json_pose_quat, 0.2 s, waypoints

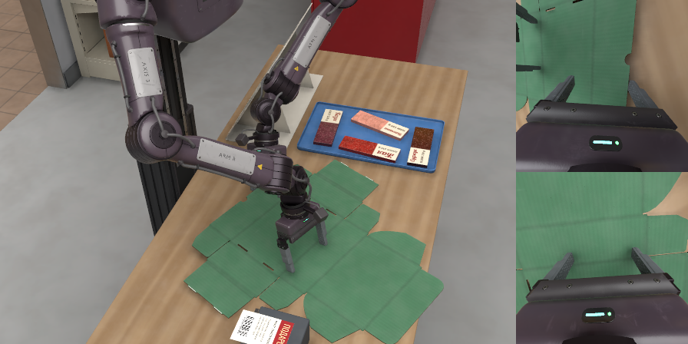R 442 -165 19, 26 -9 -96, -23 -97 3, 110. L 255 -36 43, 24 -43 -87, -91 22 -36, 101. Base. Camera 909 -1051 1168, -42 62 -66, 85 52 -5
{"right": {"position": [0.442, -0.165, 0.019], "rotation": [0.033, 0.984, -0.111, 0.137], "gripper": 0.110}, "left": {"position": [0.255, -0.036, 0.043], "rotation": [0.030, 0.569, -0.782, 0.253], "gripper": 0.101}, "base": [0.000, 0.000, 0.000]}

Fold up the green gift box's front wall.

{"right": {"position": [0.435, -0.166, 0.012], "rotation": [0.043, 0.986, -0.099, 0.126]}, "left": {"position": [0.262, -0.037, 0.044], "rotation": [0.023, 0.567, -0.782, 0.257], "gripper": 0.100}}
